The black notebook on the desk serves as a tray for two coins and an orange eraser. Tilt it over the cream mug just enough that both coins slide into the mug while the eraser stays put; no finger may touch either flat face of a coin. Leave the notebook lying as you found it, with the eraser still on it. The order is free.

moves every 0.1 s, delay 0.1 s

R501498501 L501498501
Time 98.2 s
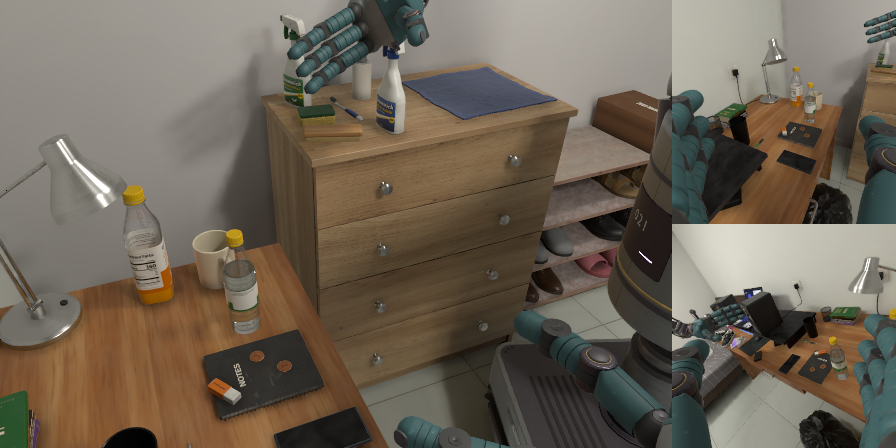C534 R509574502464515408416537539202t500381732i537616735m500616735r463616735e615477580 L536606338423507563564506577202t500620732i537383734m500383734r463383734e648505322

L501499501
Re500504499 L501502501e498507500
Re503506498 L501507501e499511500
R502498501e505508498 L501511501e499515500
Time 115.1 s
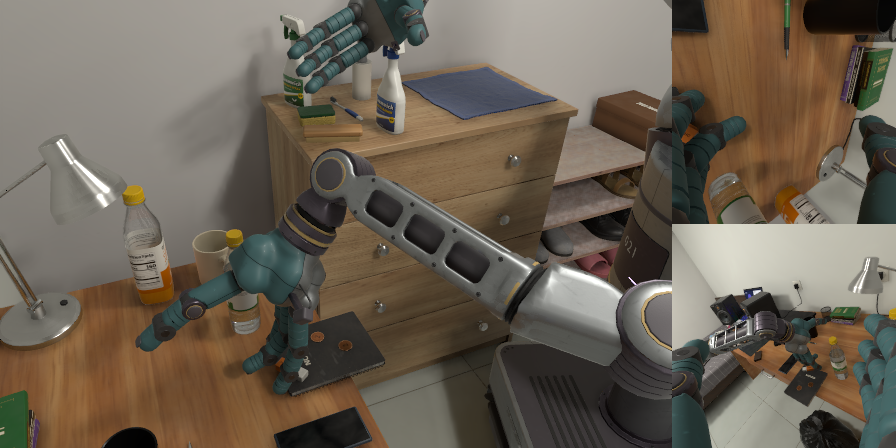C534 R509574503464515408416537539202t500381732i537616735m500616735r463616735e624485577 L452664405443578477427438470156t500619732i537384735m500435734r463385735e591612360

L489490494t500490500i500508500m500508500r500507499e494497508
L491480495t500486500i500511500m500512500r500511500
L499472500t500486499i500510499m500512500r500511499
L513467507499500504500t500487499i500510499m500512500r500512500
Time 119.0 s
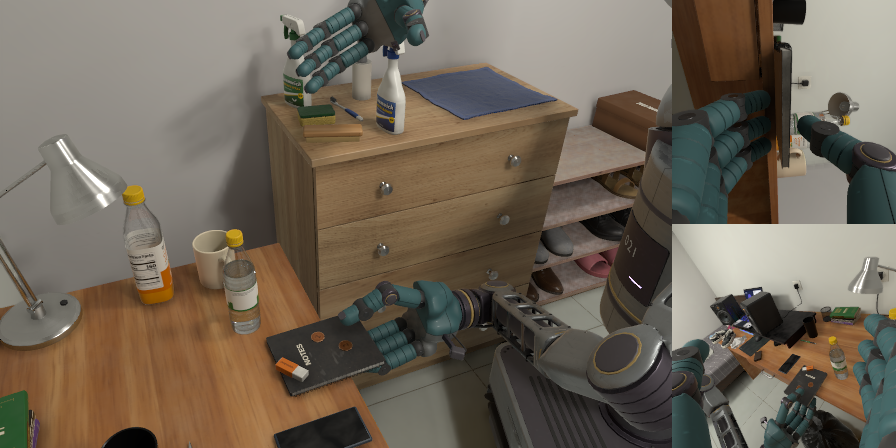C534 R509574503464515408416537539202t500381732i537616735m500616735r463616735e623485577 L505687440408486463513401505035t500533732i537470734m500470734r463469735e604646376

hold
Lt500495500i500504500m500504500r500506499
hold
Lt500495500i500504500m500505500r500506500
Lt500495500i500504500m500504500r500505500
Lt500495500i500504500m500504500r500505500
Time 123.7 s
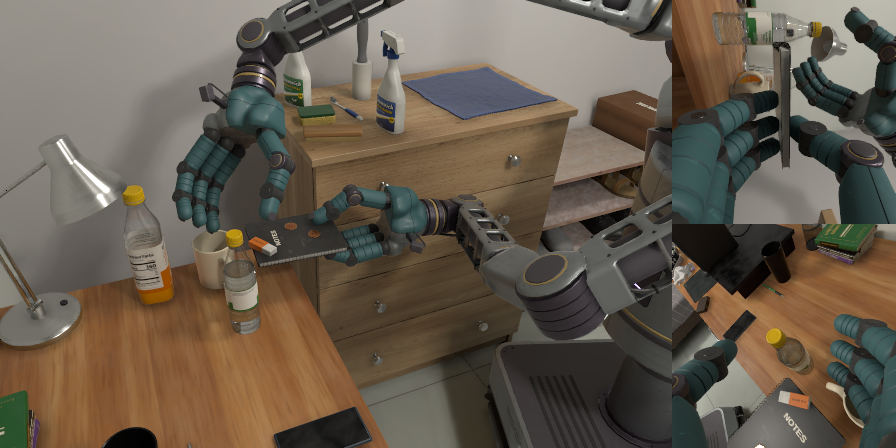C534 R453630457489561422414534538128t500420732i537577734m500577734r463577734e568539530 L489660491406487469512401505006t500516731i537482734m500482735r463483734e586638413

L477496505500495499500e492487527
R502498499 L482496504500496499500e492485522
L488497502500498499500t500480491i500514495m500515494e494488515
L493497500500499499500
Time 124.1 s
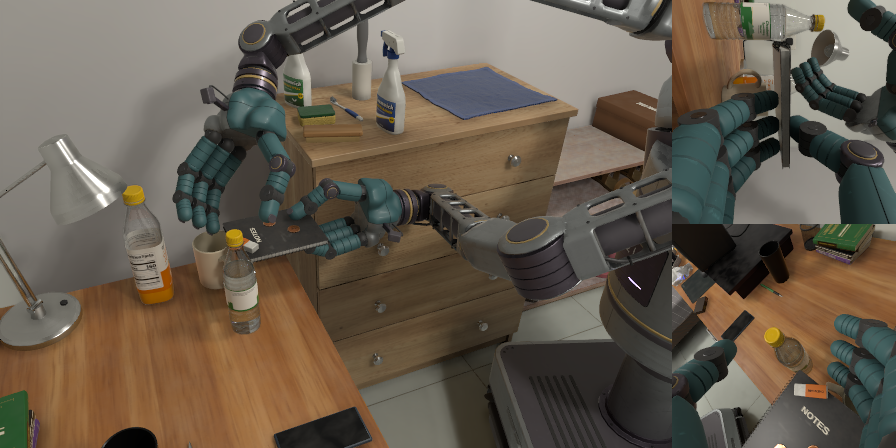C534 R453630457488561422414533539129t500420732i537577734m500577734r463577734e569538531 L478659494409487460512401506006t500516731i537482734m500482735r463483734e581632427

L497497498
hold
hold
L501498499
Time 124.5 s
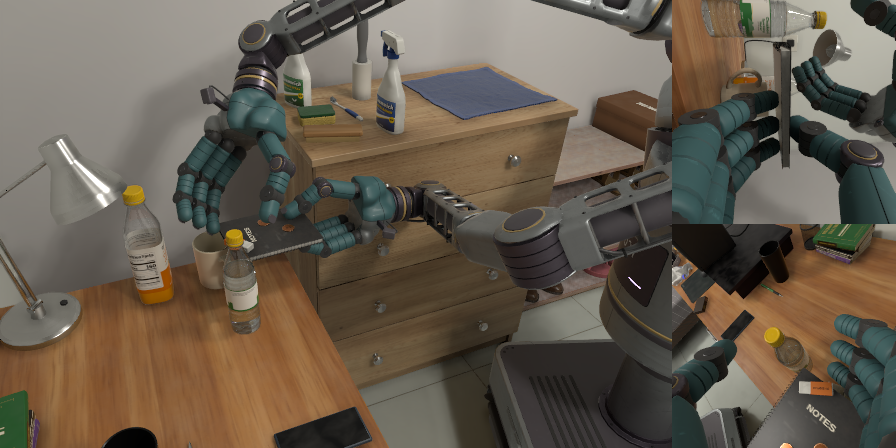C534 R453631457488562422414533539129t500420732i537577734m500577734r463577734e569538531 L476659495410488459511401506006t500516731i537482734m500482734r463483734e581630429

R502498500
hold
R501500500 L501497499500500499500
R500504499 L501495499500500498500e496493500
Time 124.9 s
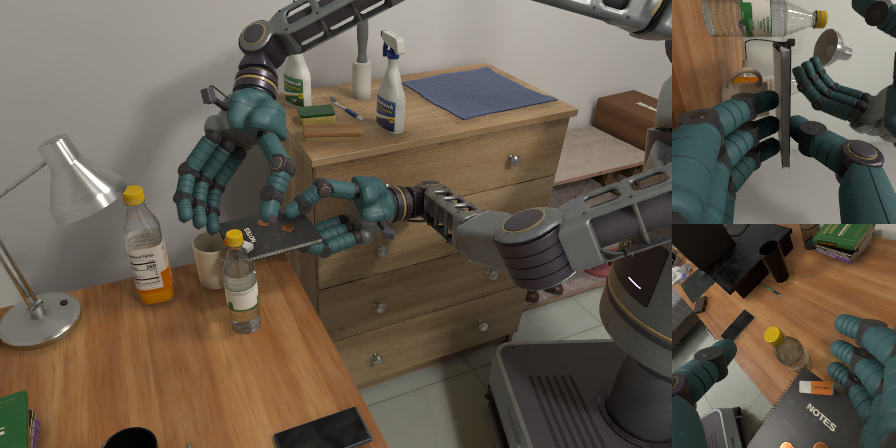C534 R453631457488562422414533539129t500420732i537577734m500577734r463577734e569538531 L476659495409488459510401506006t500516731i537482734m500482734r463483734e581630429

R500509500 L501493499500500496500e494488499
R500513501 L501492499501500495500e493487499
R500513502 L501492499501499495500e494488500
R500513502 L500492499500499496500
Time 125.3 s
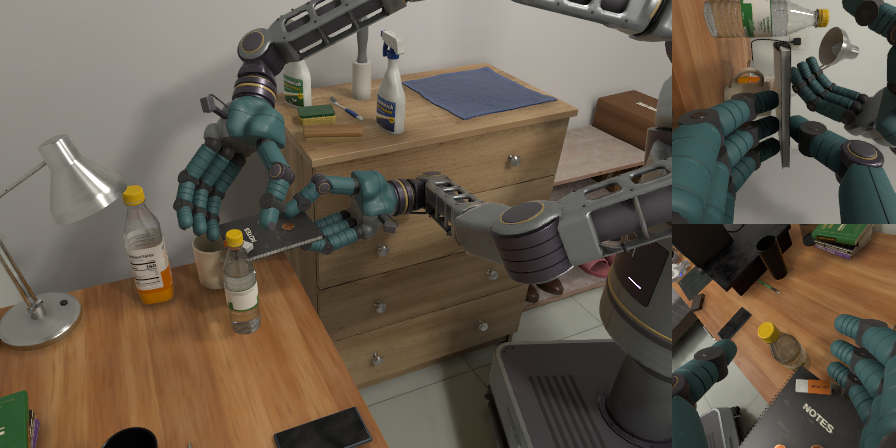C534 R452636458489562422414534539129t500420732i537577734m500577734r463577734e567542530 L476658494409495459504400505006t500516731i537482734m500482734r463483734e578626427

R500511501 L500491499500500496500
R501509499 L500491499501500496500
R501505498 L501492499501499497500
L501494499
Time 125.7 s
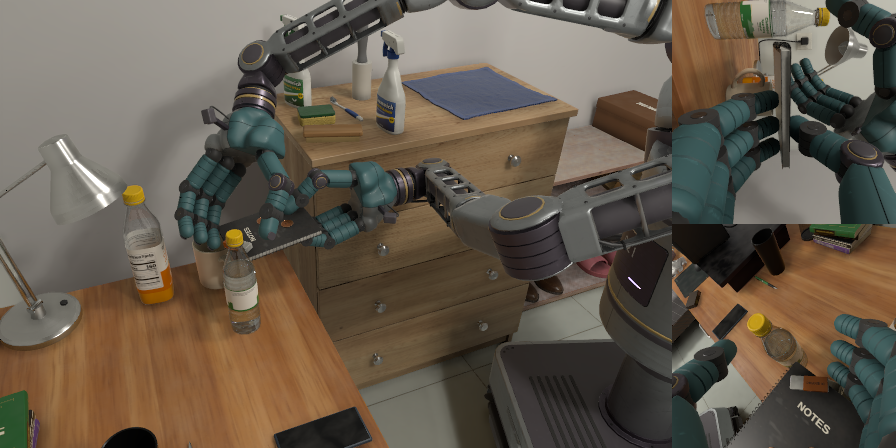C534 R452641458489561422414534539129t500420732i537577734m500577734r463577734e566546531 L476656494409502459496400503006t500516731i537482734m500482734r463483734e576622425

R501499500 L501495500499500500500
hold
L501497499
hold
hold
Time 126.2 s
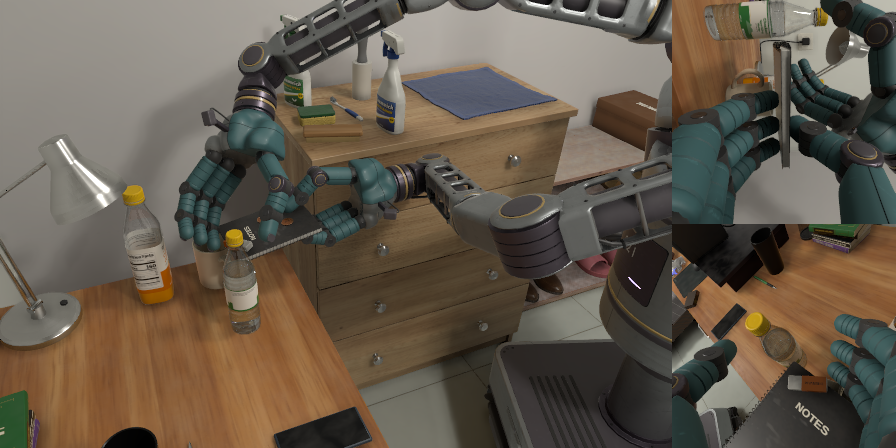C534 R451641458489561422414534539129t500420732i537577734m500577734r463577734e566547531 L476655495409503459495400504006t500516731i537482734m500482734r463483734e576621425

hold
L501497499500500500500
R503497499
R504496498
hold
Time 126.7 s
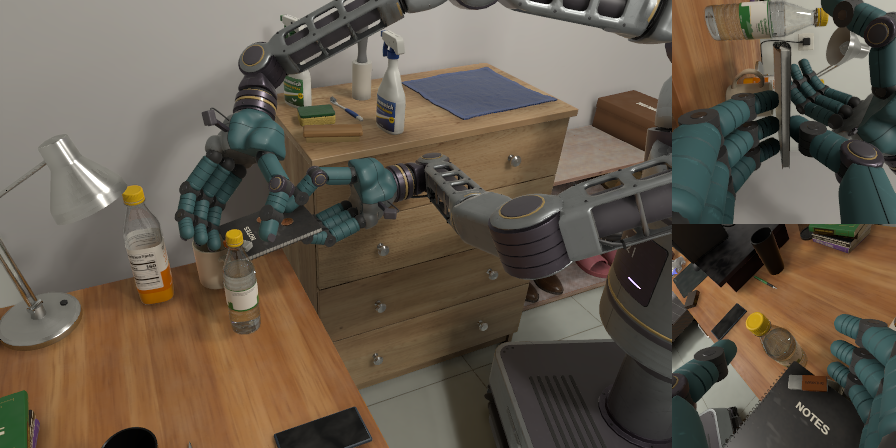C534 R452641458489561422414534539129t500420732i537577734m500577734r463577734e566546531 L476655494409503459495400504006t500516731i537482734m500482734r463483734e576621425

hold
hold
L501497499500500500500
L501496499500500499500
L501495499
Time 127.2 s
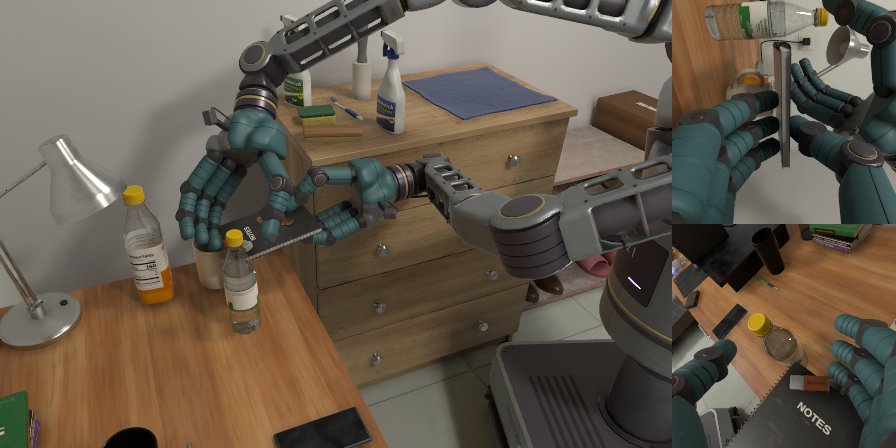C534 R452641458489562422414533539129t500420732i537577734m500577734r463577734e567546531 L476655494409503459495400503006t500516731i537482734m500482734r463483734e576621425

R501498500 L500495499500500499500
Lt500481492i500514494
hold
hold
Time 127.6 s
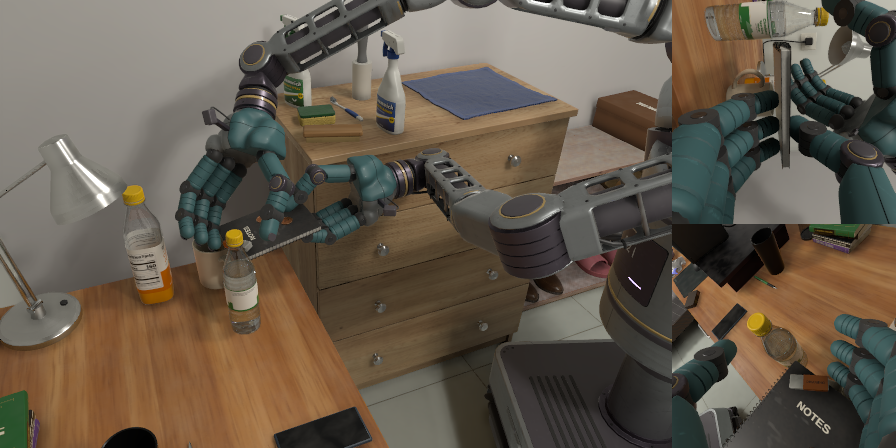C534 R452641458489562422414533539129t500420732i537577734m500577734r463577734e567546531 L476654494409506459493400503006t500516731i537482734m500482734r463483734e576620424

hold
hold
L501497500
L501496500499500499500
L501495499
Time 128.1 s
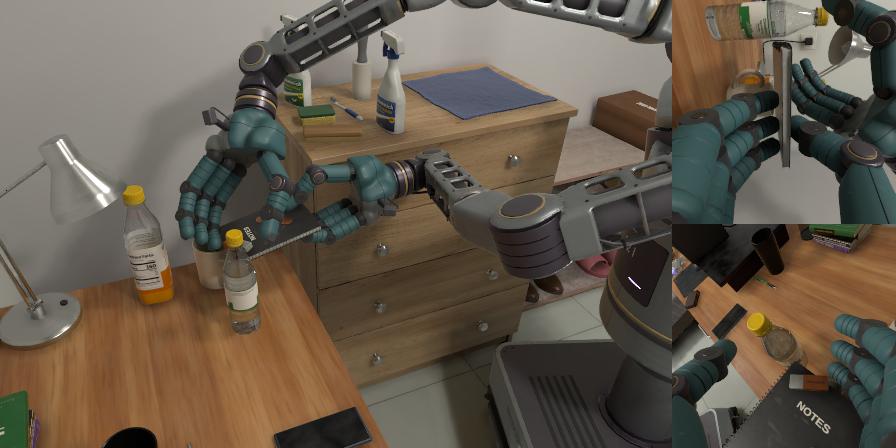C534 R452641458489562422414533539129t500420732i537577734m500577734r463577734e567546531 L476654494409505459493400503006t500517731i537482734m500483734r463483734e576620424

L501495499500500499500
hold
hold
hold
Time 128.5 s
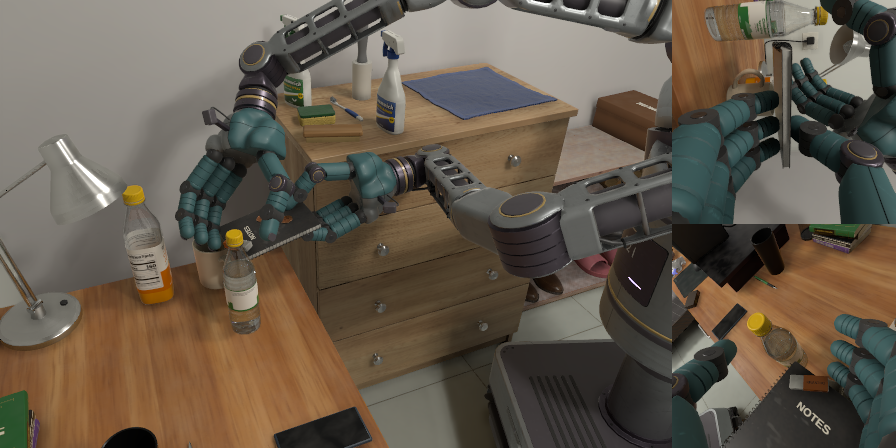C534 R452641458489562422414533539129t500420732i537577734m500577734r463577734e567546531 L476653495409507459490401503006t500517731i537482734m500483734r463483734e575620424

L501496499
L501495499500500500500
R501498498 L501495499500500499500
L500496499
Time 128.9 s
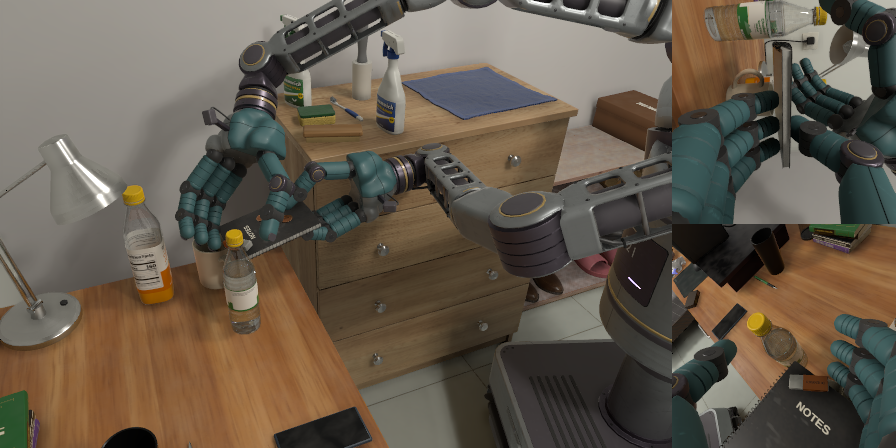C534 R452641458489562422414533539129t500420732i537577734m500577734r463577734e567546531 L476652494409508459490401503006t500517731i537482734m500483734r463483734e575619424

hold
hold
R502498500 L502497499500500500500
hold
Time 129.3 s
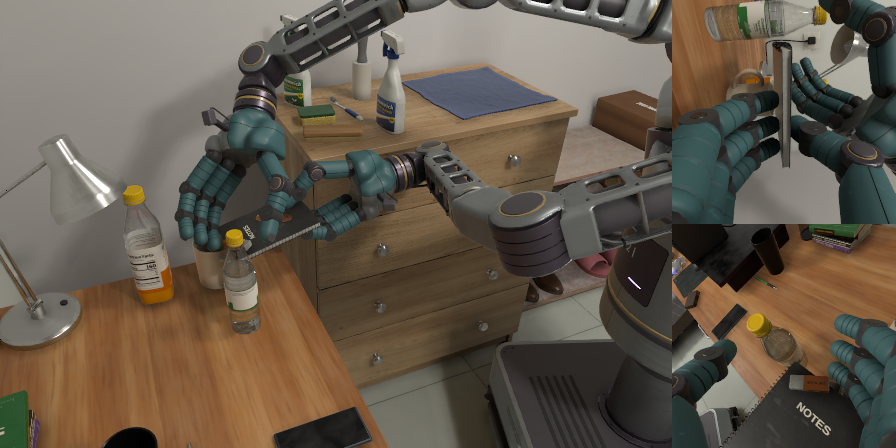C534 R452641458489562422414533539129t500420732i537577734m500577734r463577734e566546531 L475652494409509459489401503006t500517731i537482734m500483734r463483734e575619423

hold
L501498500499500500500
L500497500
L500495499500500499500
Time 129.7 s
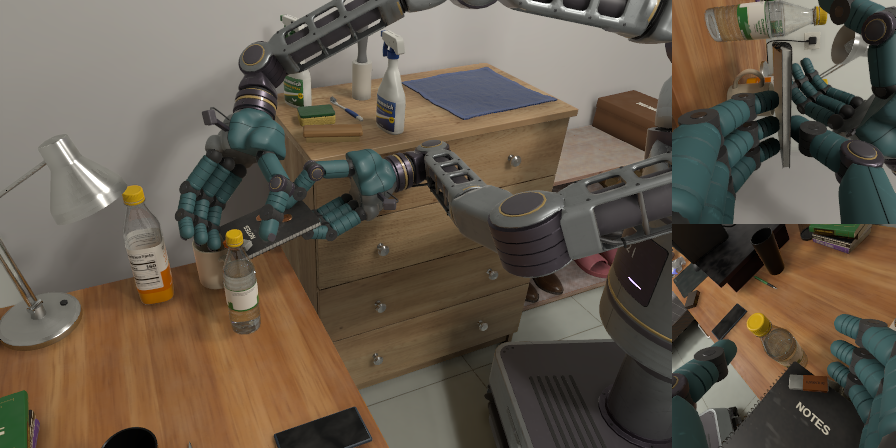C534 R452641458489562422414533539129t500420732i537577734m500577734r463577734e566546531 L476652495409509459488401503006t500517731i537482734m500483734r463483734e575619423

hold
L501496499500500499500
hold
hold
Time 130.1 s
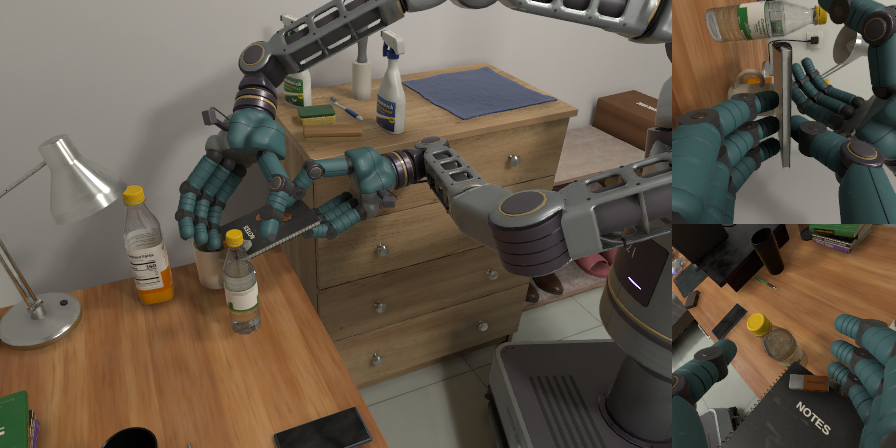C534 R452641458489562422414533539129t500420732i537577734m500577734r463577734e566546531 L475651494410512459486401502006t500517731i537482734m500483734r463483734e575618423

hold
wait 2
L502497499
hold
hold
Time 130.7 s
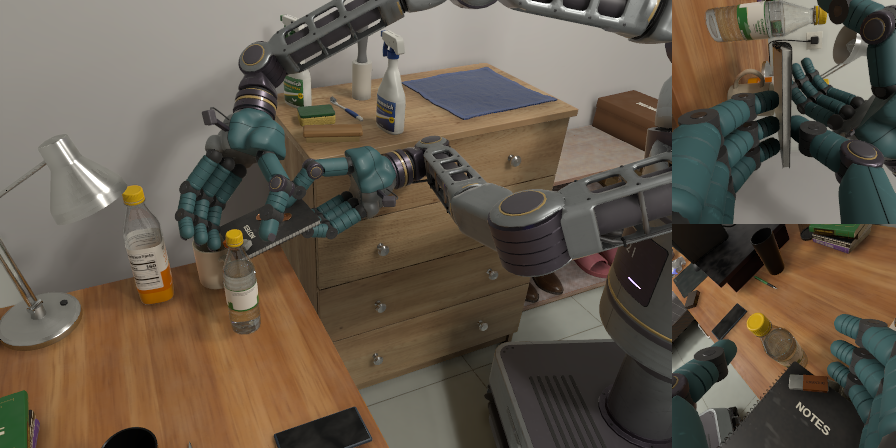C534 R452641458489562422414533539129t500420732i537577734m500577734r463577734e566546531 L476651494410511459486401502006t500517731i537482734m500483734r463483734e575618423

hold
L501496499
L501495499500500500500
L500495499500500499500
L500496499t500481492m500516493
L501496499500500499500
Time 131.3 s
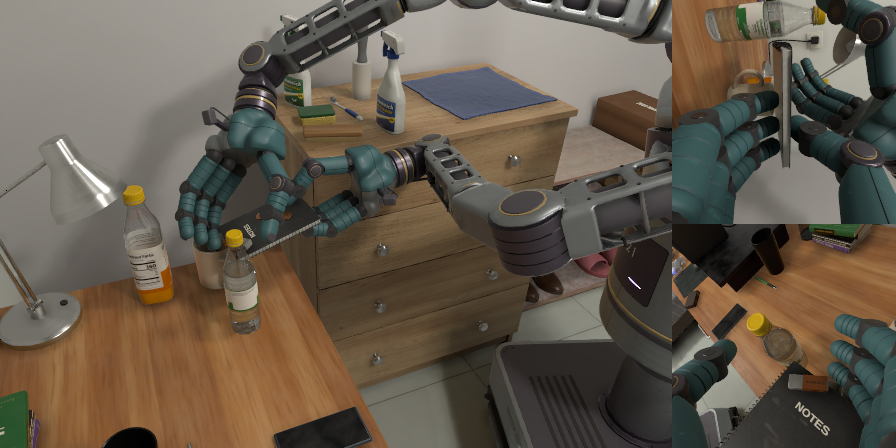C534 R452641458489562422414533539129t500420732i537577734m500577734r463577734e566546531 L475651494410512459485401502006t500517731i537482734m500483734r463483734e575618422

hold
hold
hold
R501499498 L500497499
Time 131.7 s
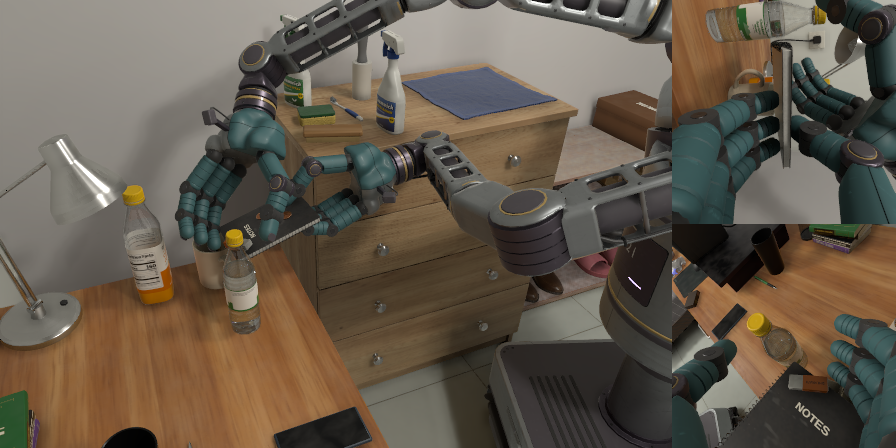C534 R452641458489562422414533539129t500420732i537577734m500577734r463577734e566546531 L476650494410514459484401502006t500517731i537482734m500483734r463483734e574617422

R502499498 L500495499499500500500
R502499499 L500494499499500499500
R501497500 L500494499
hold
